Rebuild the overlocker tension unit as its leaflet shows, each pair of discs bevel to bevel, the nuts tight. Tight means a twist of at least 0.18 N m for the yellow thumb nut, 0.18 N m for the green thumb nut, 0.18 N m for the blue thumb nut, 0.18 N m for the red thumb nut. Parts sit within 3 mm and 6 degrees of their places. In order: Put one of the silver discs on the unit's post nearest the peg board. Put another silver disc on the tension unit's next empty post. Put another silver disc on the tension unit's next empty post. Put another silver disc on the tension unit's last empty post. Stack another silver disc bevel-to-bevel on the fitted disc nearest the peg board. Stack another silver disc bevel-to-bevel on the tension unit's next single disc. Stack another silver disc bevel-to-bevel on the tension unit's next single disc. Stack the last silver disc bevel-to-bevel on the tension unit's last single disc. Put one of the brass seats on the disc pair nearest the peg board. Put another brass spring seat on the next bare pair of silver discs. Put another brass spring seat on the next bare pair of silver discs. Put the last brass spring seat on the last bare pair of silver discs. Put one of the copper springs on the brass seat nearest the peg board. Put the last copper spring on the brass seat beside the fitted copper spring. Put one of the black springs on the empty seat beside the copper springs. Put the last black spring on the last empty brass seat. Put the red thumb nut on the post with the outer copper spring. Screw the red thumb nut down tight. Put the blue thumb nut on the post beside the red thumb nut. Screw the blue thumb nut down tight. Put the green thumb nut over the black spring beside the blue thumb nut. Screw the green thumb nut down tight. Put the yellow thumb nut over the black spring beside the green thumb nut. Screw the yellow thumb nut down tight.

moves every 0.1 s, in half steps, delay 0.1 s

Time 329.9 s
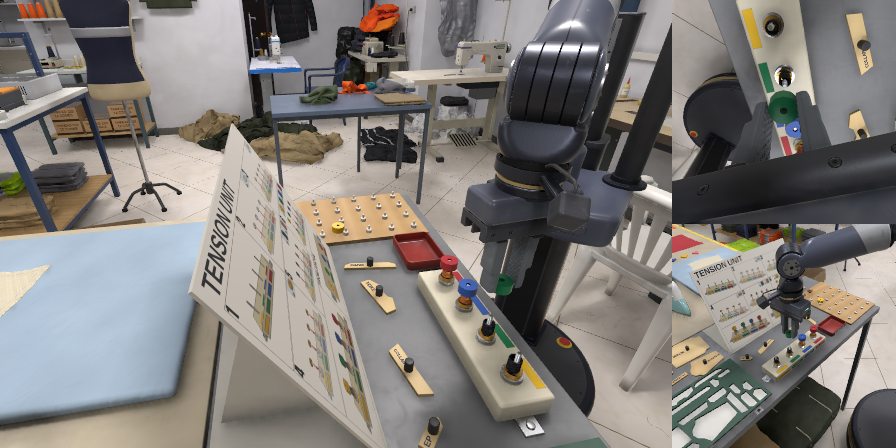C530 R551574339500600499403500475025e593487406

hold
hold
hold
R500498504
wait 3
R500512504
R500526504
R500538504
R500542502
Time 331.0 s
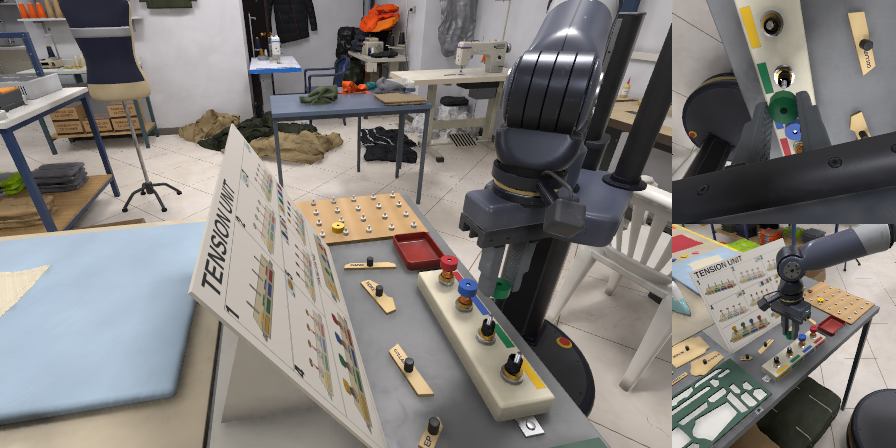C530 R551577339500600499403500475025e593488406

R500538502
R500528502498500500500
R500520504
R500514504
R502508502
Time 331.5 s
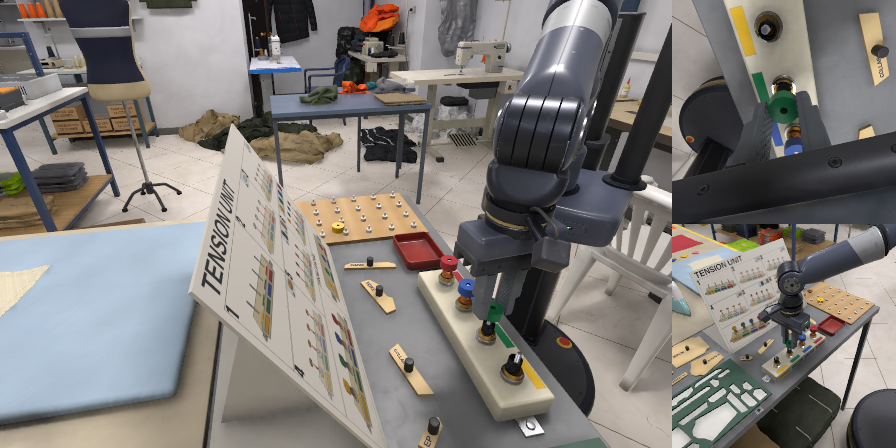C530 R551587339500600499403500476025e591491404

R502504502
hold
R500500504
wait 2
R500500504500542500500
R500500504500584500500
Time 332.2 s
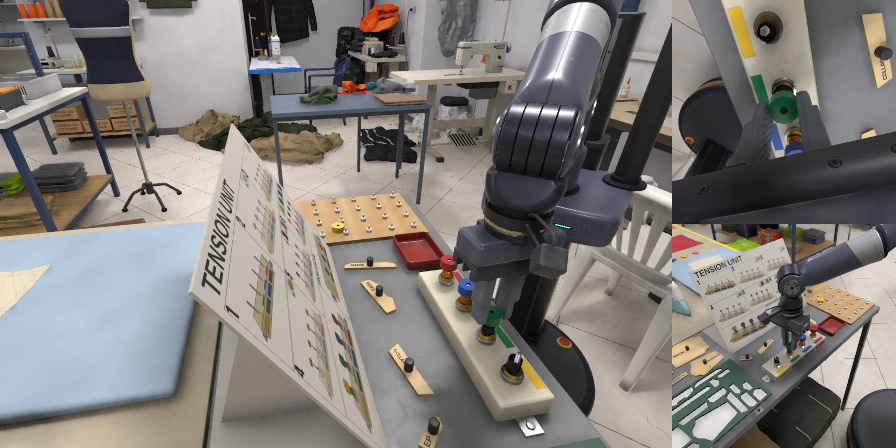C530 R551588339500600499402500479025e591491403

R500500504500600500500
R500500504500600500500
R500500504500600500500
R500500504500600500500
R500500504500602498500
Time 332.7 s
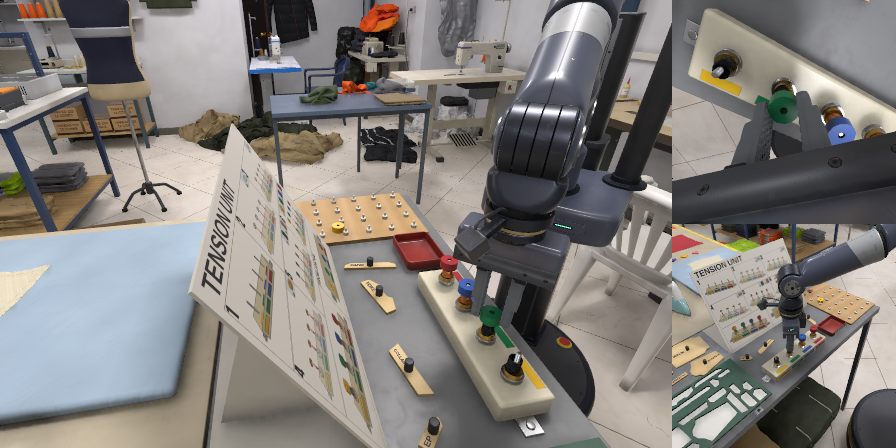C530 R551588339500600499424501565025e591491403

R500500504500600498500
R500500504500600500500
R500500504500602500500
R500500504500602500500
R500500504500600500500
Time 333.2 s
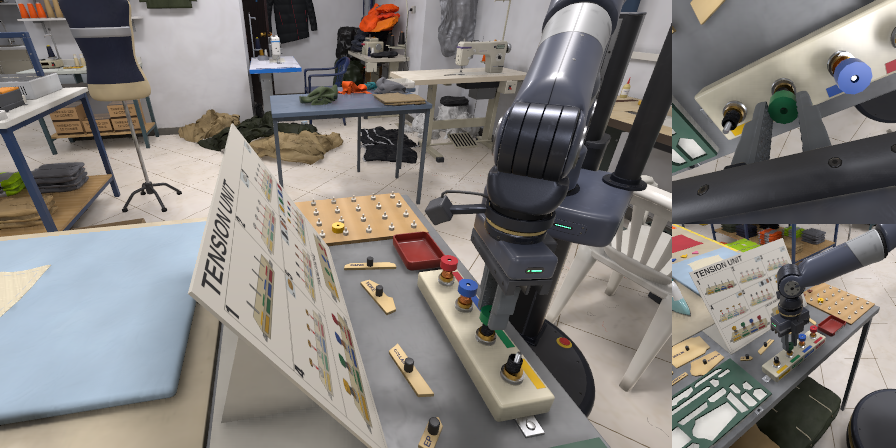C530 R551588339500600499507501600025e591491403

R500500506498602500500
R500500506498604500500
R500500506500602500500
R500500506500600498500
R500500506500602498500
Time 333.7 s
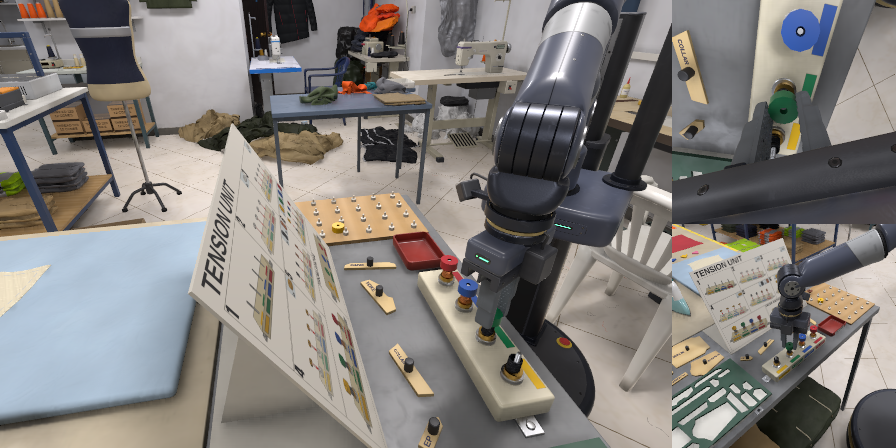C530 R551588339500600499584501554025e591491403

R500500506500602500500
R500500506500602500500
R500500506500594498510
R500500506500558498508
R500500504500522500500
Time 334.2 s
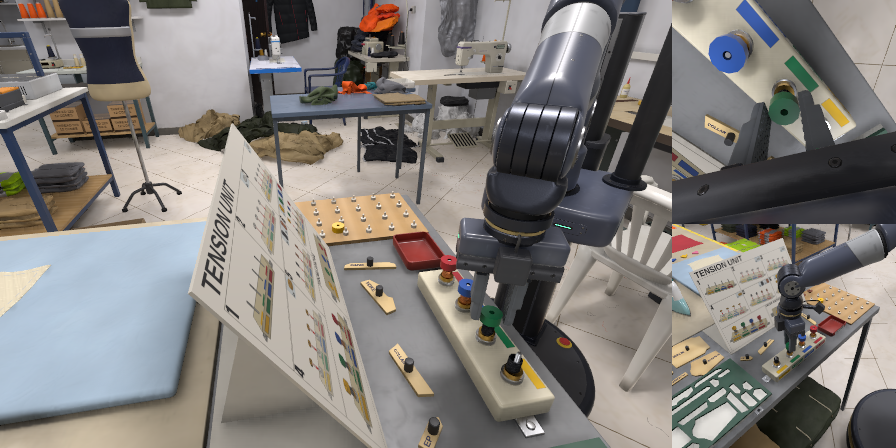C530 R551588339500600499595499469033e591491403

hold
R500498502500492500500
R500496502500454500500
R500498502500414500500
R502498502500394500500
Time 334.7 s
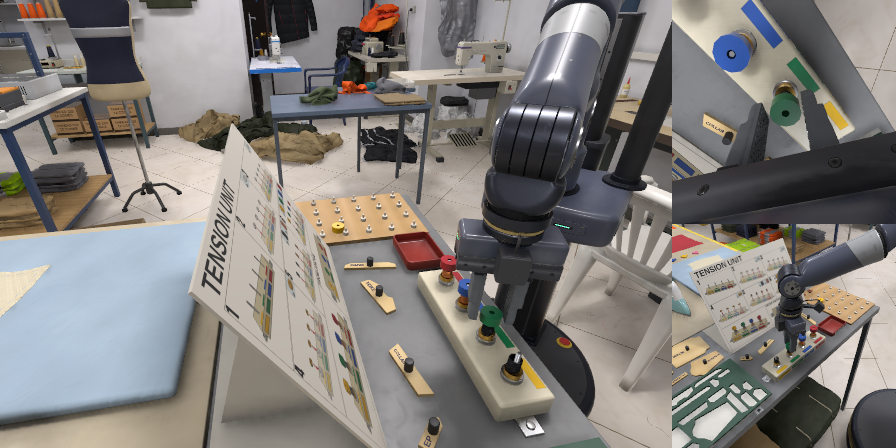C530 R551588339500600499599500487033e591491403

R500498502500390500500
R500498502500388500500
R500498502500390500500
R502498502500390500500
R502498502498390500500
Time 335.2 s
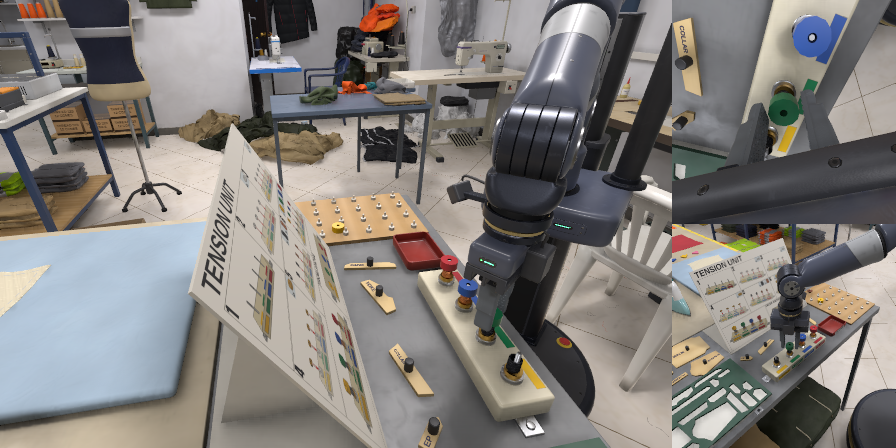C530 R551588339500600499562500579033e591491403

R500498504498390500500
R500498504500392500500
R500498502500392502500
R500498502500390502500
R500498502500390500500
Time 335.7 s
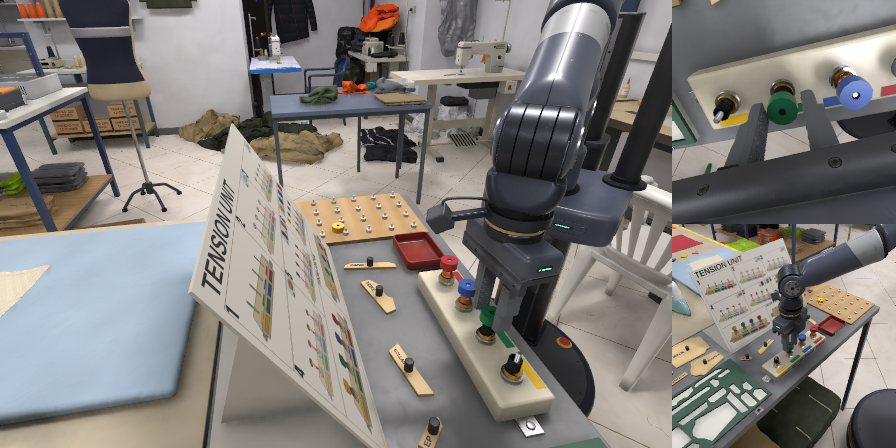C530 R551588339500600499465501594033e591491403

R500498502500392500500
R500500502500392500500
R500498502500390500500
R500498502500390500500
R502498504500390500500
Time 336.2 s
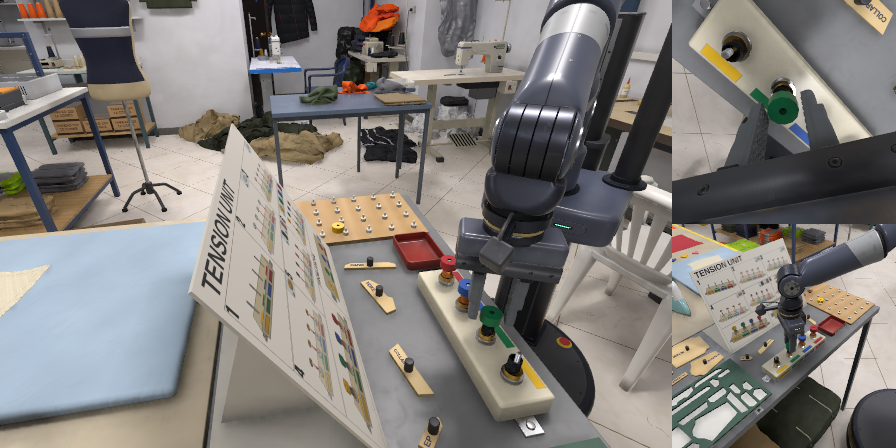C530 R551588339500600499402501519033e591491403

R502498504500390500500
R500498502500390502500
R500498502500390502500
R502498502500392500500
R500498502500390500500
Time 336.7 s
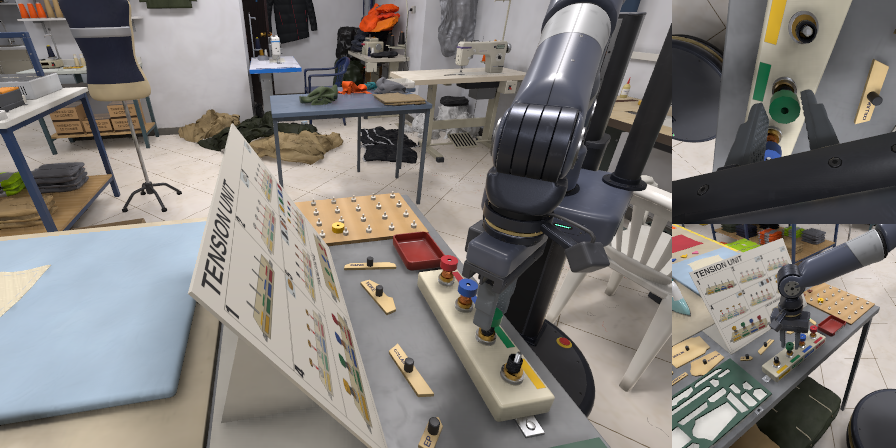C530 R551588339500600499434499425033e591491403

R500500502500390500500
R500500502500390500500
R500498502500390500500
R500498504498392500500
R500498504498396500500
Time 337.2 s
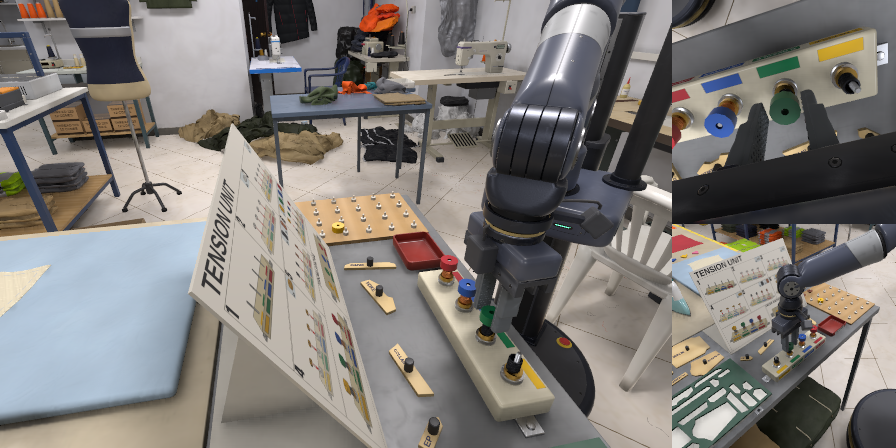C530 R551588339500600499530499405033e591491403

R500498502500436500500
R500498500500478500500
R502498502
R502498504500500500493
hold
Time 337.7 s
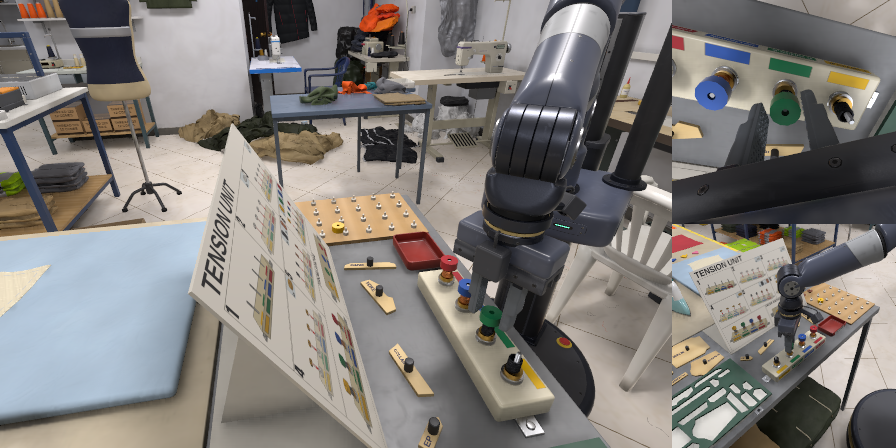C530 R551588339500600499564499423033e591491403

R500498502500500500493
R498498504500500500493
hold
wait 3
R498498504500546500500
R498498504500592500500
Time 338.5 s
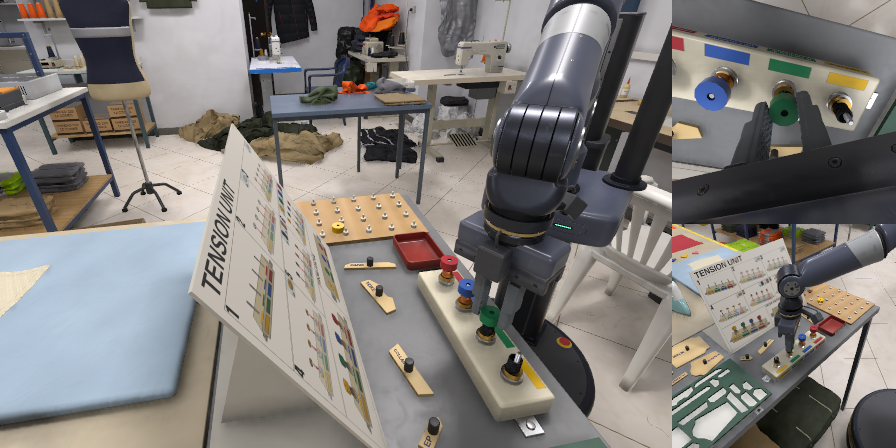C530 R551588339500600499561499421025e591491403

R498498504500610500500
R498498504500612500500
R498498504500612500500
R498498504500612500500
R498498506500610500500
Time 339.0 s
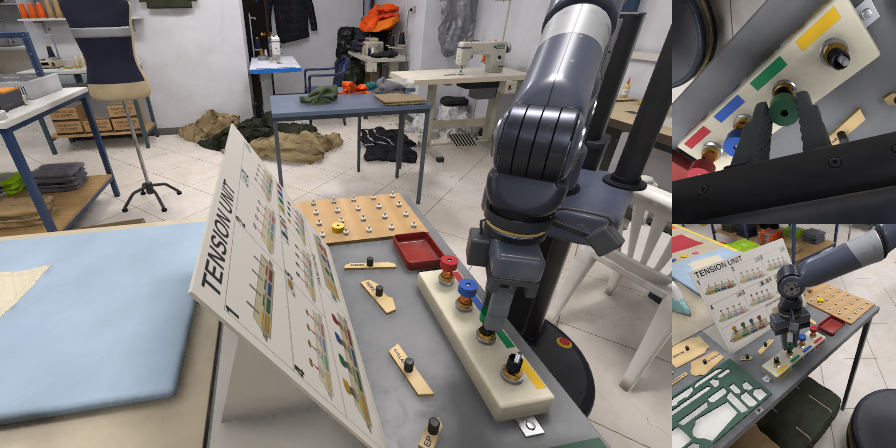C530 R551588339500600499466499406025e591491403

R498498506500612500500
R498498506500612500500
R498498506500614500500
R500498506500612500500
R500498508500612500500
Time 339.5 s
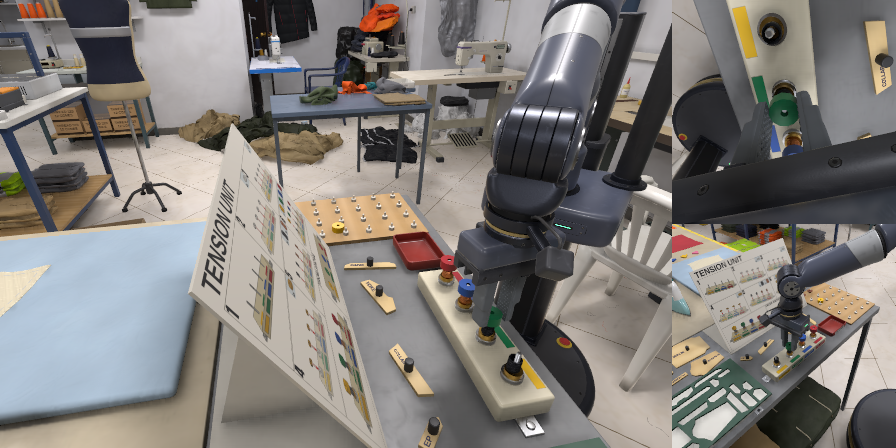C530 R551588339500600498402500481025e591491403

R500498508500612498500
R500498508502612498500
R500498508502612498500
R502498506500612498500
R502498506500612498500
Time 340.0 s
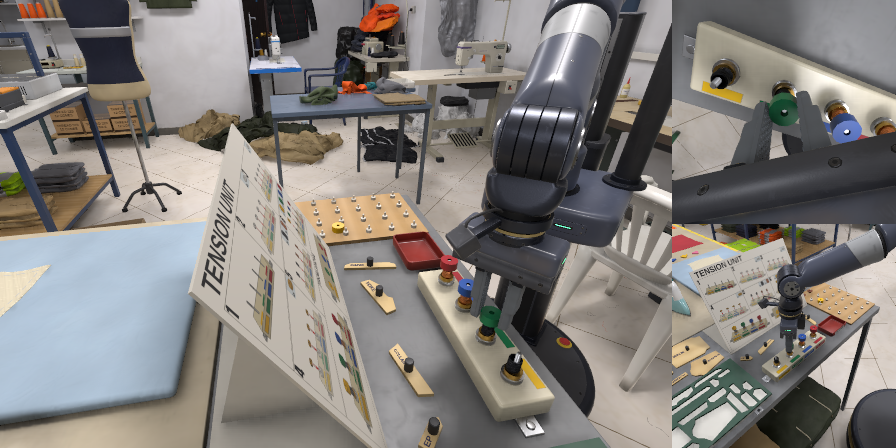C530 R551588339500600499433501574025e591491403

R502498506500610498500
R502498506500612498500
R502498506500614498500
R502498506500610498500
R502498504500610498500
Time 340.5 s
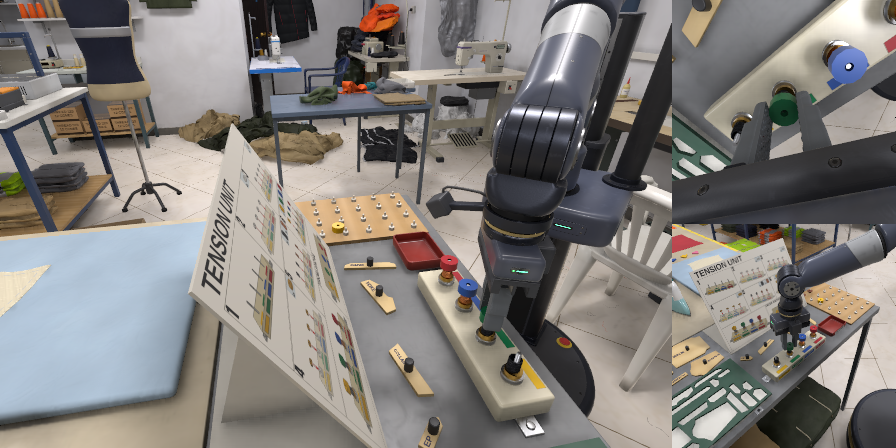C530 R551589339500600499529501596025e591491403

R502498504500612498500
R502498504500610500500
R502498504500610500500
R502498504500612500500
R502498502500612500500
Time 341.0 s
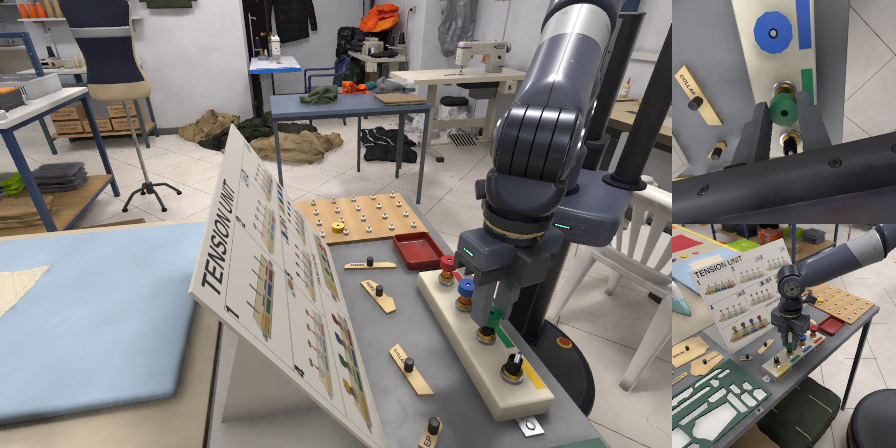C530 R551589339500600499597500524025e591491403

R500498502498602500510
R500498502498564500508
R500498502500524500500
hold
R500498502500492500500
